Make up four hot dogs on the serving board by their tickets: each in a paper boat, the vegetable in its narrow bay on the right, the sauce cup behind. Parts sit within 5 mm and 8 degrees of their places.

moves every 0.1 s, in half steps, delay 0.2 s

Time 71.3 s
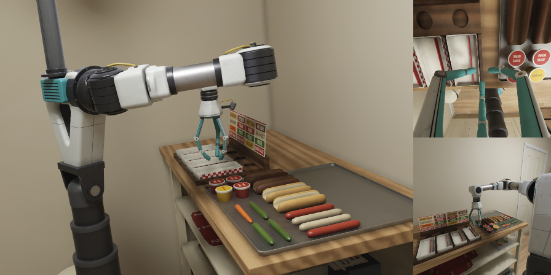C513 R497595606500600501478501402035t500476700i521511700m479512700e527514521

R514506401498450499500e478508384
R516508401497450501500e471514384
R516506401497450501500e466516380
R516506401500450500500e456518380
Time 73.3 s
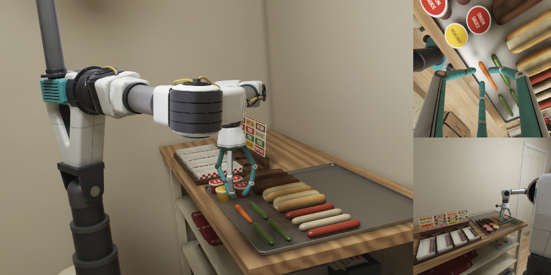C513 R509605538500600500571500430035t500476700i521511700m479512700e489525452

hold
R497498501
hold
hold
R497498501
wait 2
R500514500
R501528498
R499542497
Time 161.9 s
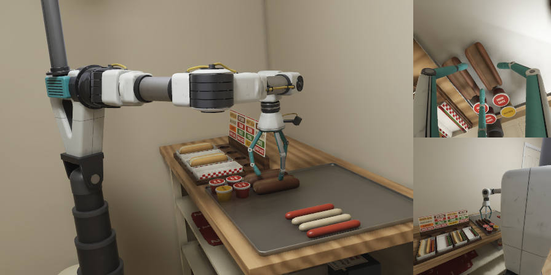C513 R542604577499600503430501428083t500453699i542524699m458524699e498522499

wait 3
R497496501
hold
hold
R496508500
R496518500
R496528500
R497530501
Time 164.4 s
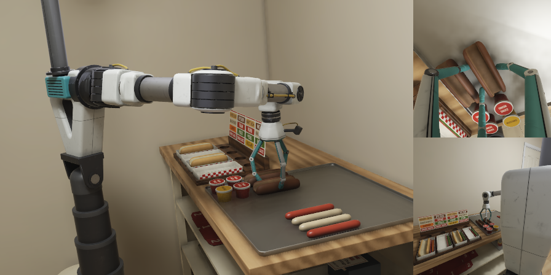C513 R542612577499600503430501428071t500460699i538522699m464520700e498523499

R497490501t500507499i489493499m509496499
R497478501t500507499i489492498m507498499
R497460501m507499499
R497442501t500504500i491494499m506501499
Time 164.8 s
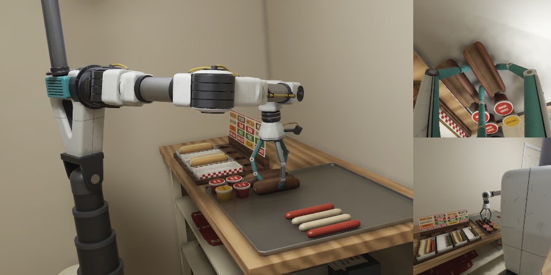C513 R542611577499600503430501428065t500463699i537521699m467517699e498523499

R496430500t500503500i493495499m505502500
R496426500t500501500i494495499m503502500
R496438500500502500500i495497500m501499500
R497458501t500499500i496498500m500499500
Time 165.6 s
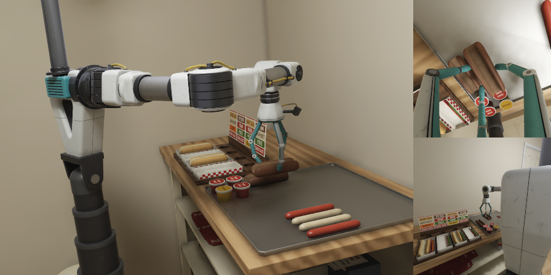C513 R543596577499600503430502429066t500462699i536521700m467518699e497521498

Rt500503500i495497499m504500499
Rt500504499i494496499m505499499
R491490507t500503500m504499500
R480476518t500502500i495496499m502500500
R461466541t500501500i496497499
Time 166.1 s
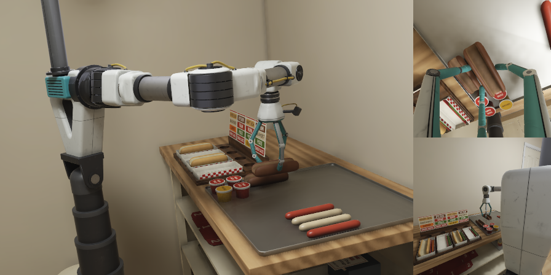C513 R543596577499600503430502429064t500463699i536521700m468518699e497521498

R440468563m501501500
R420478585t500501500i497498500m500501500
R408490600t500501500
R401498608t500500501
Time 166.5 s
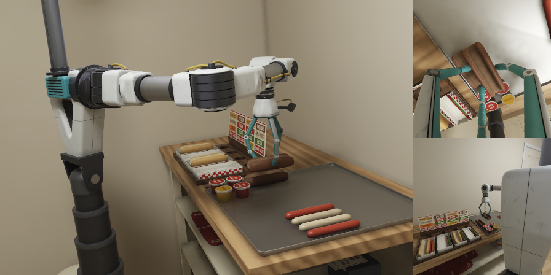C513 R537592583499600503430502429065t500463699i536521699m468518699e500521502

R398502611500498500500t500499500i497498500e546508571
R395502612
R395502612t500501499m500501500
R395502612501500498500t500501500i498498500
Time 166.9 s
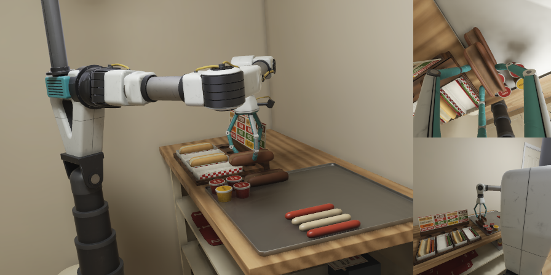C513 R521592601500600503430502428066t500462700i537521700m467518699e508523513

R396504610t500502500i496497499m502500500
R401512603
R411522592500498500500e528516605
R432530571m501501500e518516582
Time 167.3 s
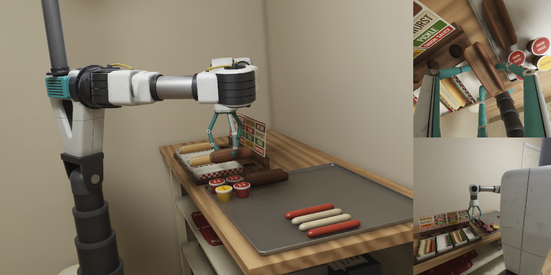C513 R505593619501600503430502428065t500463699i537521700m467518699e515525532

R457534546t500501500i497498500e509512549
R476532523m500501500
R488524508
R493514502
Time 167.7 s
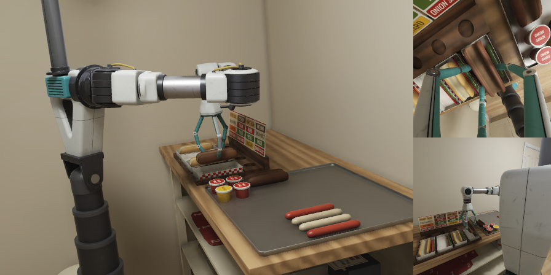C513 R495598630501600502431502428065t500463699i537521700m467518699e518528544

R496506500
Rt500500499
hold
hold
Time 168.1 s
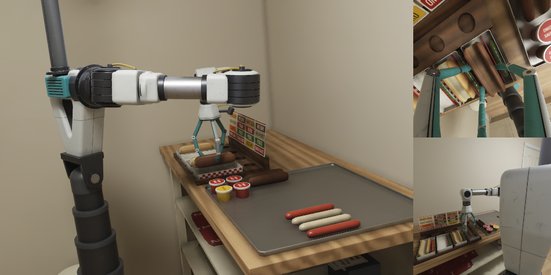C513 R494601631501600502431502428066t500463699i537521700m467519699e518528544

Rt500503500i495496499m503499500
Rt500506500i491494498m507497499
Ri490494498m507497499
Rt500504500i492495499m505499500
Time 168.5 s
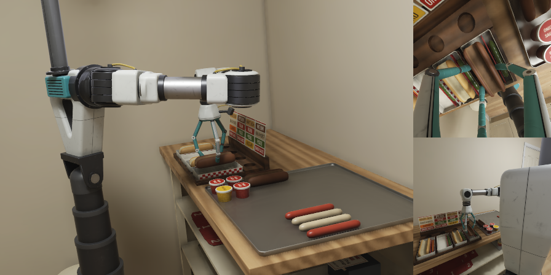C513 R494601631500600503431502428065t500463699i537521700m468518699e518528544

Rt500502500i494496499m502501500
Rt500501500i495497499m501502500
Rt500500499i496497500m500502500
R496500500t500499500i497497500
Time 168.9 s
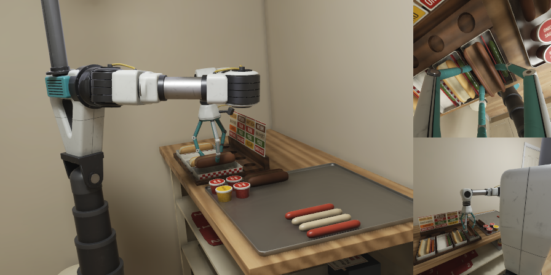C513 R494601631500600503431502428063t500464699i536521699m468518699e518528544

R497514501
R498528499501502498500i497498499m500502500
R500536500i497499499m499501500
R498534499
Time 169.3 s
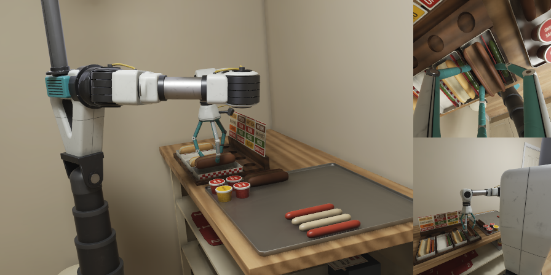C513 R494603631501600502431502428064t500463699i536520700m468518699e518529544

R498522499
hold
Ri498498500m500502500
hold
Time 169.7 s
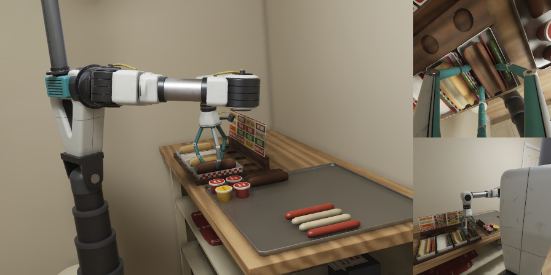C513 R495608631501600503430503428065t500463699i536521699m467518699e518531544

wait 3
R496500499
Rm501501500
hold
Ri497498500
hold
hold
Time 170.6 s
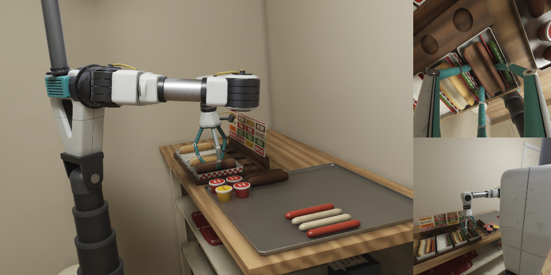C513 R495608631501600503430503428066t500463699i537521700m467518699e518531544

R497500501500500500500i498499500m501501500
Ri500500499m500500501
Rt500499500i501500500m499501500
Rt500498500i501501500m498501500
Rt500497500i502501500m497502500
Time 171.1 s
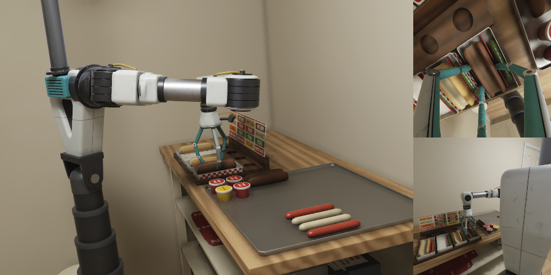C513 R494608631500600503430503428066t500462699i538522699m467518699e518531543

Rt500496500i502501500m496502500
Rt500492500i506503500m491506501
Rt500493500i504503500m490507501
Ri501501500m490507501
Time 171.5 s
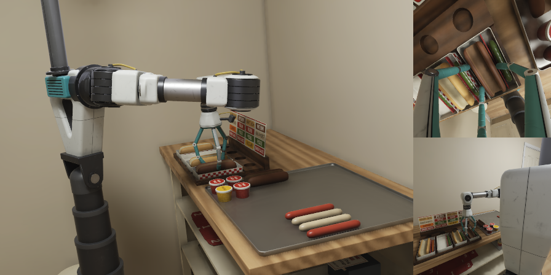C513 R495608631501600503430503428074t500457699i541523700m464519699e518531544

Rm492506501
R496490500i498499500m497502500
R496472500m502499500
R504454495m504498500
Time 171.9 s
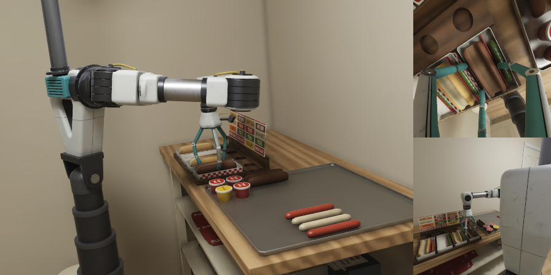C513 R494608631501600503430503428086t500453699i542524700m455526700e518531544

R516440485m503498500
R538442467
R561456446
R583474429
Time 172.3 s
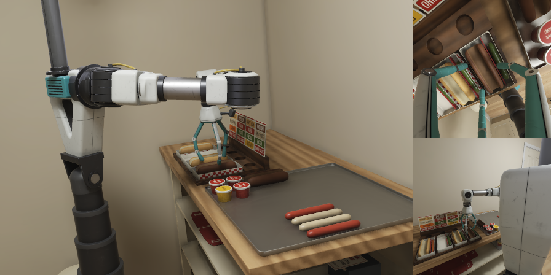C513 R497600629501600503430503428083t500453699i542524700m458524700e517528541

R596488421
R600496416499500502500
R602500417
R600502416499502502500
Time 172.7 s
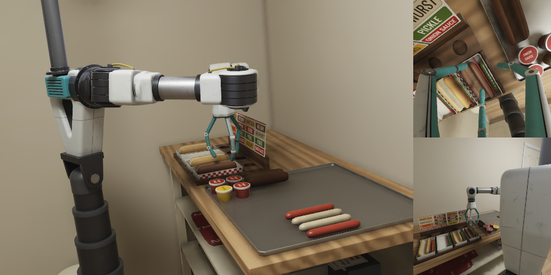C513 R512597617500600503430503428083t500453699i542524700m458524700e513526526

R600506418
R591510423
R581516434
R562522449
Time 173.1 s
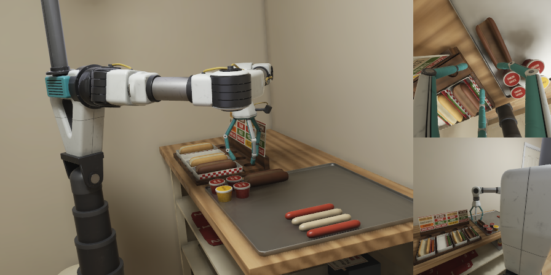C513 R528599604499600503430501429083t500453699i542524700m458524700e508525515

R541526466
R522522481
R508516490
R502510494
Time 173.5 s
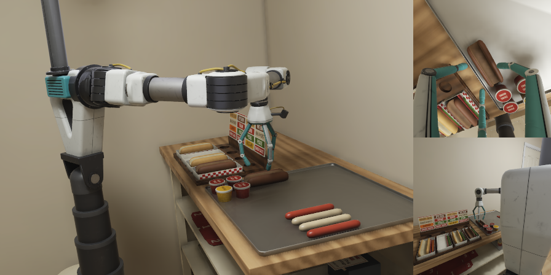C513 R537603597499600503430502429083t500453699i542524700m458524700e506525511

hold
hold
hold
hold
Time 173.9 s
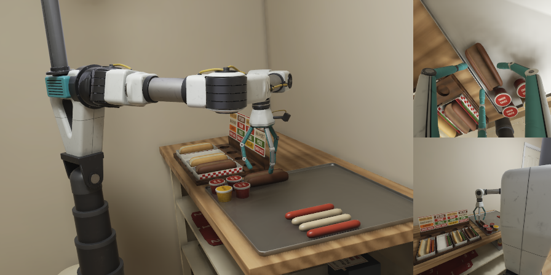C513 R537604596499600503430502429083t500453699i542524700m458524700e506525511

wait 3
R497496501
hold
hold
R496508500
R496520500
R494530500
R496530499500498500500
R496528499
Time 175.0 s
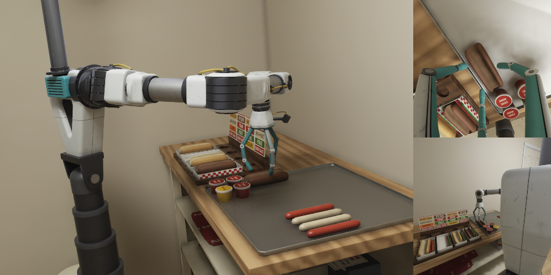C513 R537607596499600503430502429083t500453699i542524700m458524700e506526511

R496522500
R496514500
hold
hold
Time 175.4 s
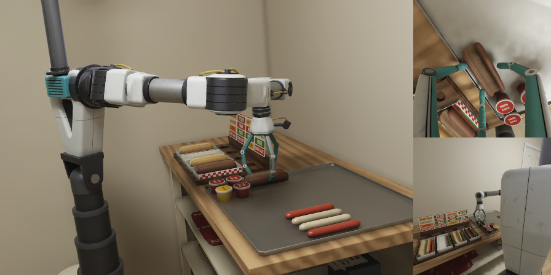C513 R537611596499600503430502428083t500453699i542524700m458524700e506527511

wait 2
Rt500505500i496497500m504498500
hold
Rt500505500i496498500m504498500
Rt500505500i495498500m504498500
